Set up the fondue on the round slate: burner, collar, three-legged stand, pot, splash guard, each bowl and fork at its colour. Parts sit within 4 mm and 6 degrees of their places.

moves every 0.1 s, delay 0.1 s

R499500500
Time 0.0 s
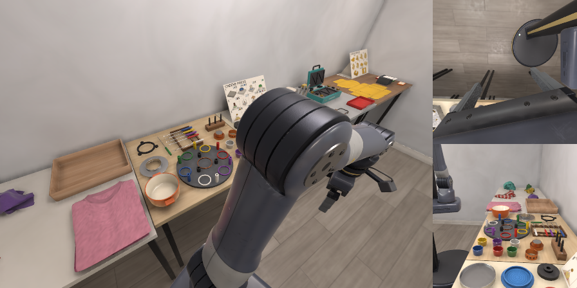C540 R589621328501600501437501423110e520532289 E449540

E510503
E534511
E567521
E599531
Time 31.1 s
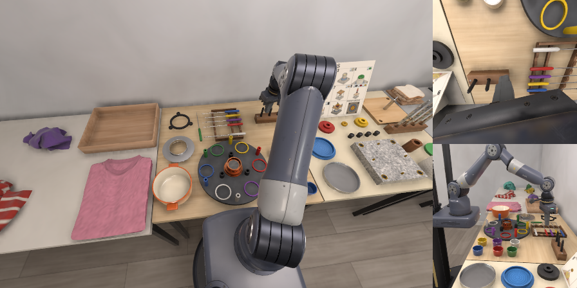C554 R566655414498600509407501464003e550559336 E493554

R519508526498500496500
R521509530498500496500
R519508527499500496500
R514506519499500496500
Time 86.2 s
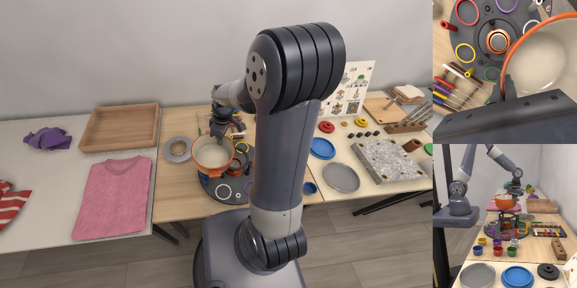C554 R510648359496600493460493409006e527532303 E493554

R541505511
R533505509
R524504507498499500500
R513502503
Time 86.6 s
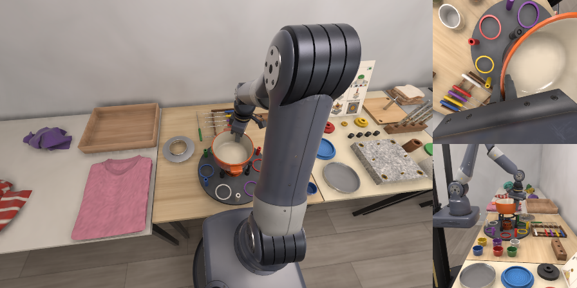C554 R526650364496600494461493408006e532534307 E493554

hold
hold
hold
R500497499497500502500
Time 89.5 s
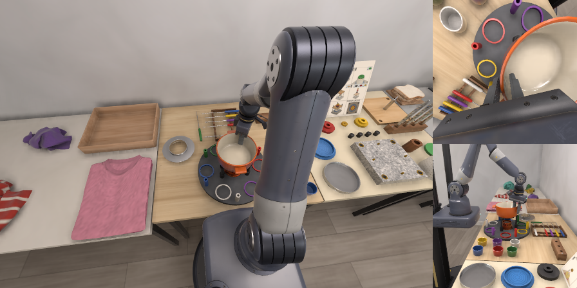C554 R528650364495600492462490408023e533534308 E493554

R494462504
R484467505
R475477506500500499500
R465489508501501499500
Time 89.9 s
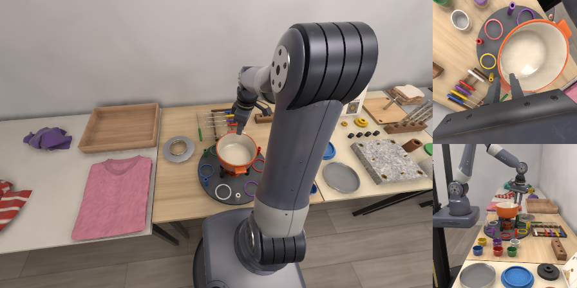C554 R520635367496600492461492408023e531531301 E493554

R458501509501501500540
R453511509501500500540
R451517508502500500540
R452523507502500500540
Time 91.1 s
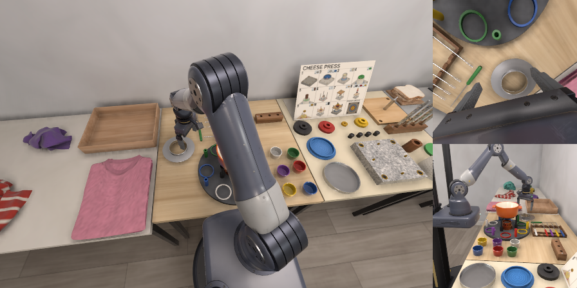C554 R464668377499600499460498408110e498554323 E493554

R466531504
R474524503
R483516502501500501500
R492508500
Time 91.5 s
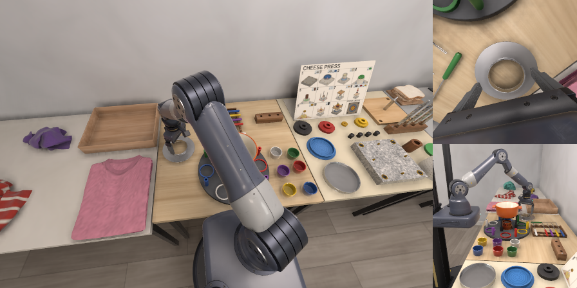C554 R451680378499600500460500408110e489565327 E493554

R498502500501500500500
hold
R501499499
hold
hold
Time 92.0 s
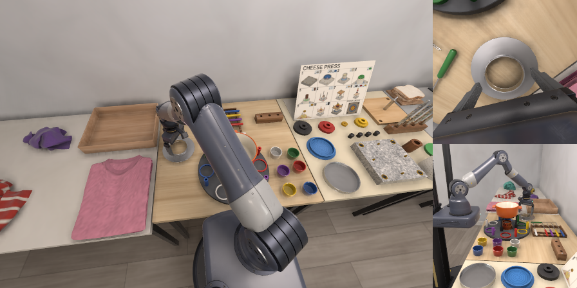C554 R451680378500600501460500408110e489566327 E493554

hold
R501498500
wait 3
R502505499
R502512499500501501500
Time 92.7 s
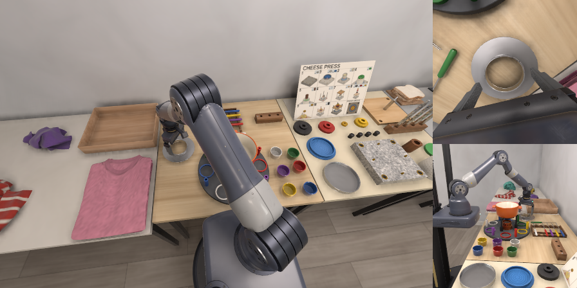C554 R451680379500600501460500408110e489566327 E493554

R501514499
R501511499
R501507500
R501504500
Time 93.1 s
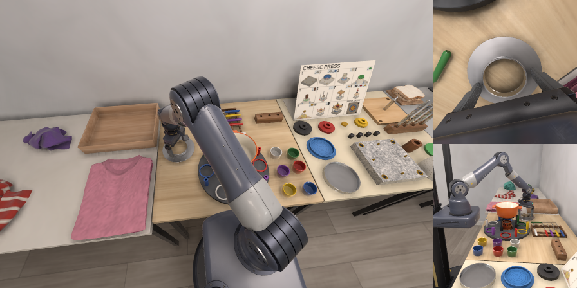C554 R451686379499600500460500409110e488569329 E493554

hold
R501499499
R501499499500500500472
hold
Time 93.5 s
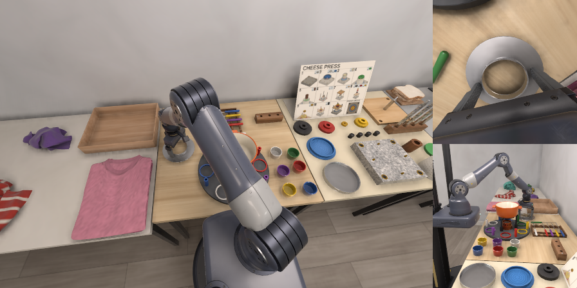C554 R451687379499600500460500409105e488570329 E493554

hold
hold
hold
hold
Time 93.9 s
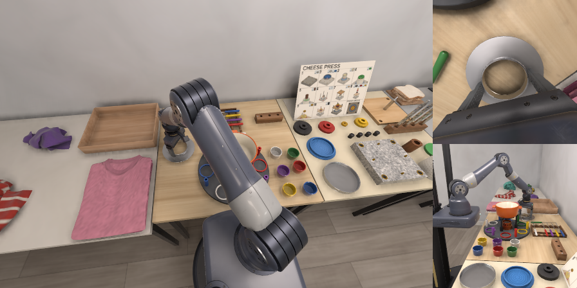C554 R451687379499600500460500408095e488570329 E493554

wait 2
R506488497
R511475494
R517461491
R521453489
R524449489
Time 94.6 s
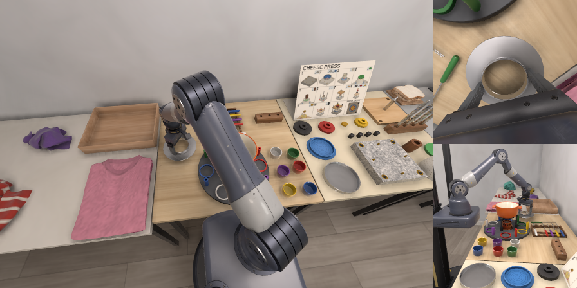C554 R456675376499600501460500408095e494557323 E493554

R524450488
R525450488
R527451487
R530453486
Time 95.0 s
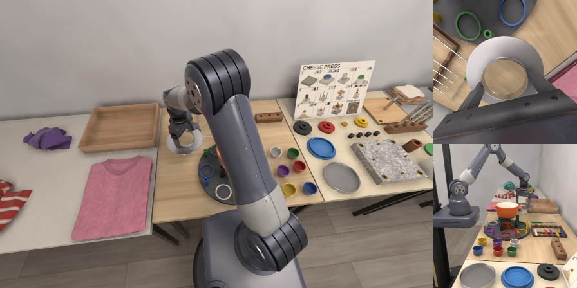C554 R467653371499600501460500409095e505542312 E493554

R532456485500501499500
R537460484
R542467482
R547477480
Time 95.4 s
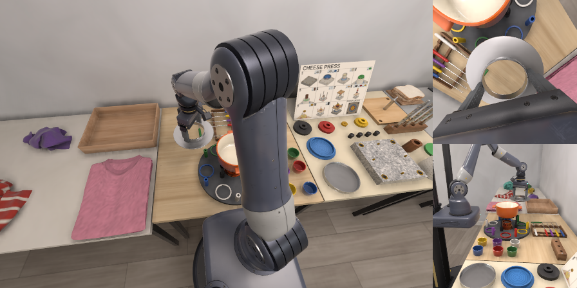C554 R481635364499600501459501409095e517532299 E493554

R550486478
R551496478
R551504479
R549509481500499500500
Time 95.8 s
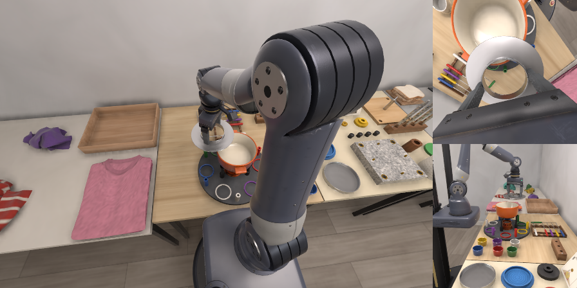C554 R502631355499600501459501409095e527526287 E493554

R543511483
R534510486
R524508490
R512504495
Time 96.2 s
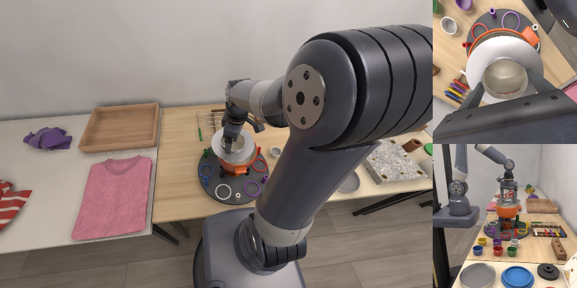C554 R519636348499600501460501408095e531525282 E493554

R504501498
hold
hold
hold
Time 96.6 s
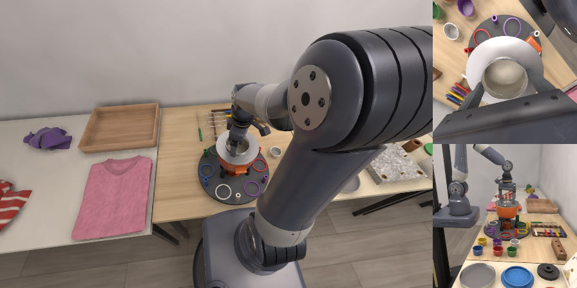C554 R521637347499600501460501408095e532525282 E493554

hold
R500500501
hold
R500500500
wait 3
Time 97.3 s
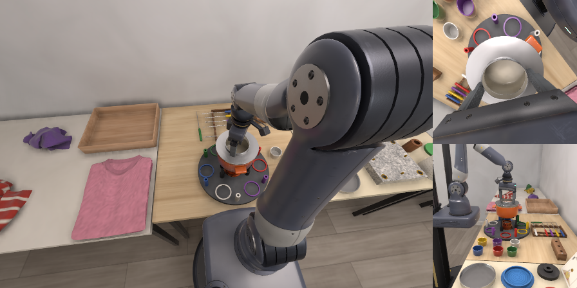C554 R521637348499600501460501408095e532525282 E493554

R500500500
R500501500
R501503500
R501504499
R500505500
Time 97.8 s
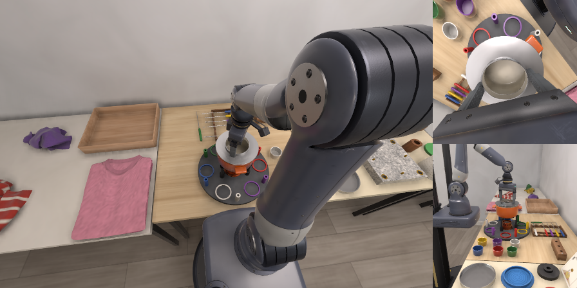C554 R521638347499600501460501408095e531526283 E493554

R500505500
R501504499
R501502499
hold
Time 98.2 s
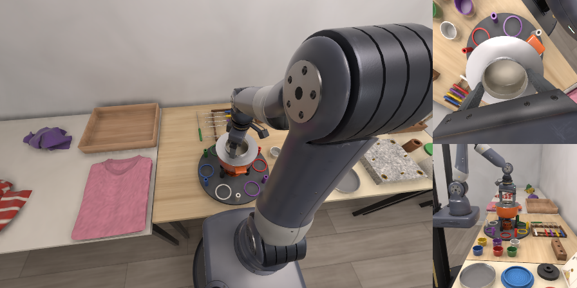C554 R521640348499600501460501408095e531526285 E493554

hold
R500500500500500500513
hold
hold
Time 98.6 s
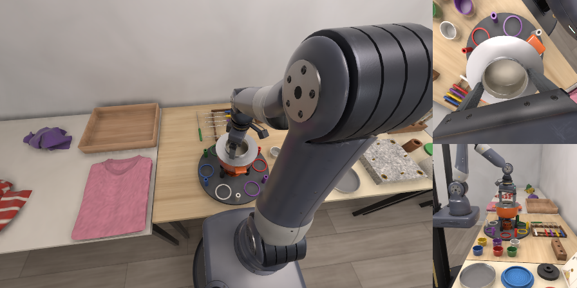C554 R521640348499600501460501408108e531526285 E493554

hold
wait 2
R505489499
R512479499500501501500
R521480499500501502500
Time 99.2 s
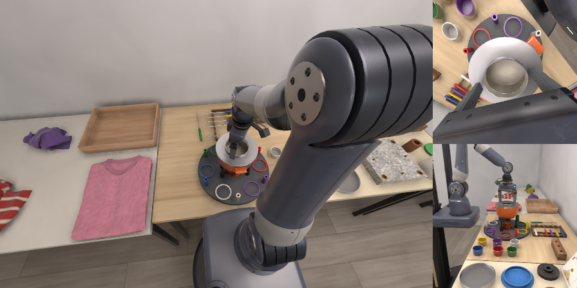C554 R524635347498600501459500409108e532525282 E493554

R530488499500501502465
R538497499500501502500
R543505498501501502500
R547513499501502502500
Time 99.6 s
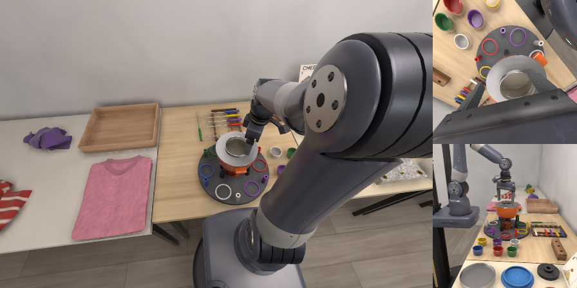C554 R538634347495600502458500409088e535525279 E493554

R550519499501502502500
R549524500501502502500
R549528501501502502500
R546530502501502502500
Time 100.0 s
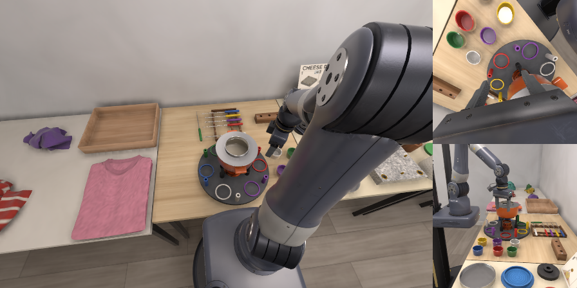C554 R559644347491600504455499411073e543527288 E493554

R545532502502503502500
R543533502502503502500
R542535502502502501500
R541535502502502501500
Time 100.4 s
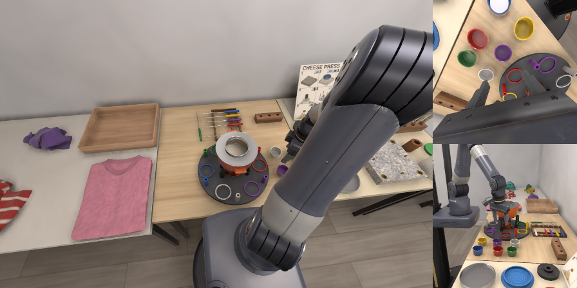C554 R581660348488599507452500412073e557534301 E493554

R540535502501502501500
R536532502501502501500
R533530502502502501500
R525523501
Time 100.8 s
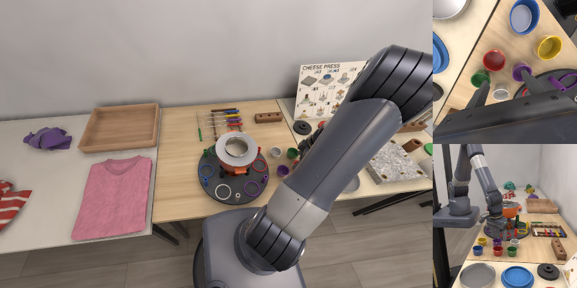C554 R595673349486599509449501414073e572544309 E493554

R518517501501501500500
R510508501
R503502500
R499500499500500500500
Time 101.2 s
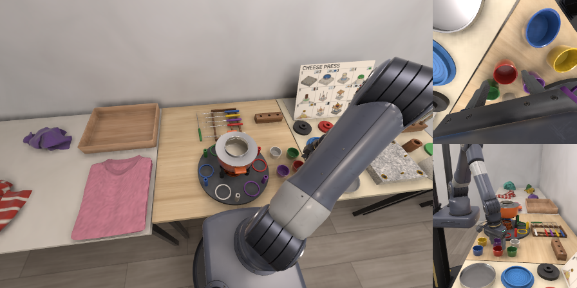C554 R600677349486598510449501414073e577549311 E493554

hold
R500501499
R498508499
R497517499
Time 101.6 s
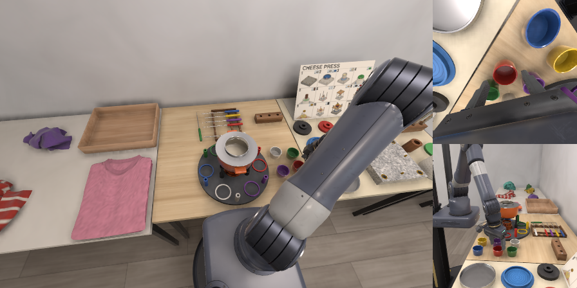C554 R599680349486598510449501414073e578549312 E493554

R497519500
R498516501
R499511500
R499507500
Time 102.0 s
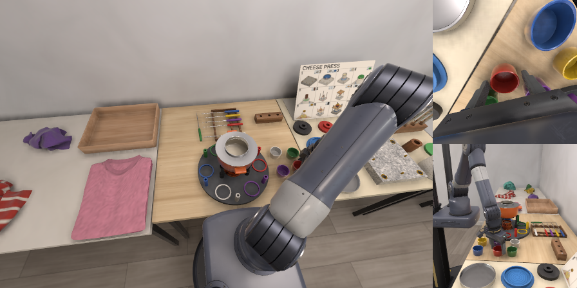C554 R599686349485598510449501414073e580554315 E493554

hold
hold
R500499499499501500472
hold
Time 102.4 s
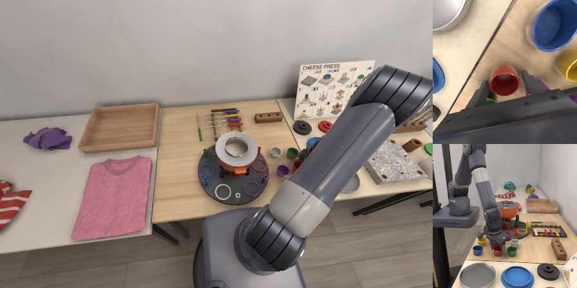C554 R599687349486599509448500414071e581554316 E493554

R500500500500500500500
hold
hold
hold
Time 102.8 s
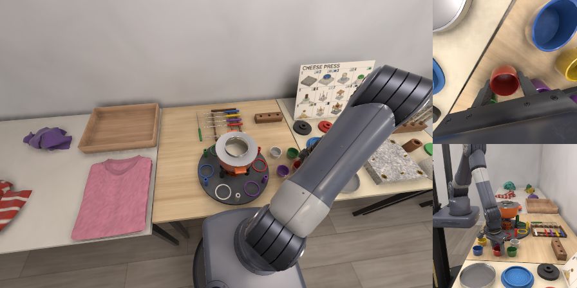C554 R599687349486599509448500415056e581555316 E493554

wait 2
R500489499500497500500
R499477498500494500500
R494471499500491500500
R487472501500488500500
R476477502500486500500
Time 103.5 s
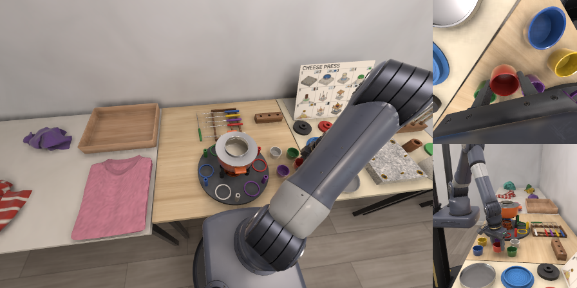C554 R596676349485599507460501408055e575547312 E493554

R467482502500485500500
R459490503500484500500
R453497503500484501500
R449503502500484501500
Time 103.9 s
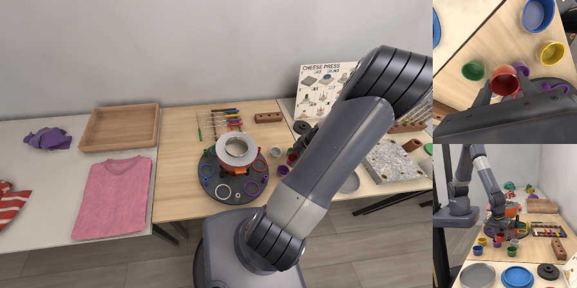C554 R582671350484599504479500402055e564542312 E493554

R450508501500485500500
R452511501500486500500
R458513500500488501500
R467512500501490501500
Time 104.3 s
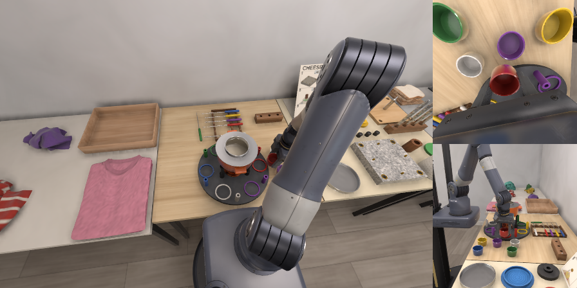C554 R561675351484599500501500400055e555543318 E493554

R477509500501493501500
R488505500500496500500
R496501499
hold
